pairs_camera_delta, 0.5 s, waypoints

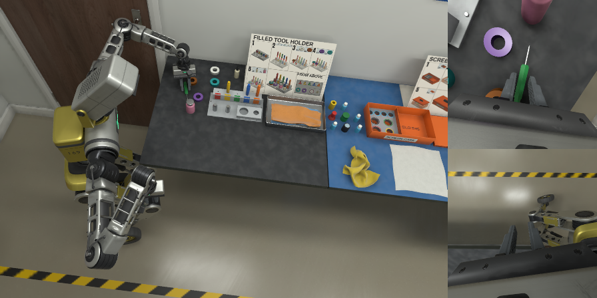R -274 191 1262, -6 49 87, -99 8 -12, 25. L -200 -321 1745, 0 73 68, -98 12 -13, 25. Base. Camera 1387, 6 -49 -87

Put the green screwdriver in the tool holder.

R: position x=+0 y=+0 z=+0 | L: position x=+0 y=+2 z=+4 rotation rx=-0.4 ry=-0.3 rz=+0.1 | base forward=+0 left=+0 turn_left=+0.0
